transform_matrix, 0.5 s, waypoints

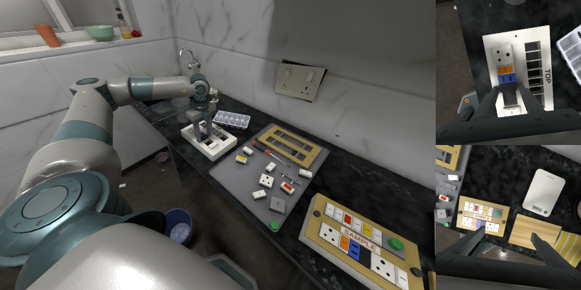R 440 -382 1090, 0 0 -100, 0 -100 0, 128. L 537 400 899, 0 0 -100, 98 -22 0, 57. Base. Camera 122 45 1385, 59 39 -71, 55 -84 0
right matrix: 1.000 0.000 -0.002 0.440 0.000 -1.000 -0.001 -0.382 -0.002 0.001 -1.000 1.090; gripper: 0.128
left matrix: 0.221 0.975 0.001 0.537 0.975 -0.221 0.000 0.400 0.001 0.000 -1.000 0.899; gripper: 0.057
base: 0.000 0.000 0.000

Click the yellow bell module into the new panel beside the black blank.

right matrix: 1.000 0.000 -0.002 0.440 0.000 -1.000 0.000 -0.382 -0.002 0.000 -1.000 1.090
left matrix: 0.585 0.811 0.000 0.536 0.811 -0.585 -0.001 0.334 -0.001 0.000 -1.000 0.930
